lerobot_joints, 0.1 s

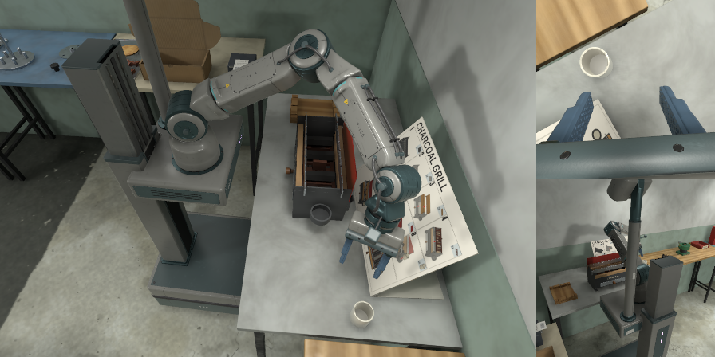R joints -11 58 -65 87 34 57 57, 543 -338 155, -14 -36 -92, -94 34 1, 70. Torso joints 539. Base. Camera 373 -680 857, -8 63 -77, 99 12 0
{"j1.pos": -10.6, "j2.pos": 58.1, "j3.pos": -64.8, "j4.pos": 86.8, "j5.pos": 34.3, "j6.pos": 57.0, "j7.pos": 56.5, "grip.pos": 64, "t1.pos": 539.3, "forward.pos": 0.0, "left.pos": 0.0, "turn_left.pos": 0.0}

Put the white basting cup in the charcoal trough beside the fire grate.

{"j1.pos": -3.6, "j2.pos": 64.1, "j3.pos": -61.5, "j4.pos": 78.3, "j5.pos": 36.6, "j6.pos": 57.6, "j7.pos": 59.2, "grip.pos": 64, "t1.pos": 539.2, "forward.pos": -0.2, "left.pos": 0.0, "turn_left.pos": 0.0}
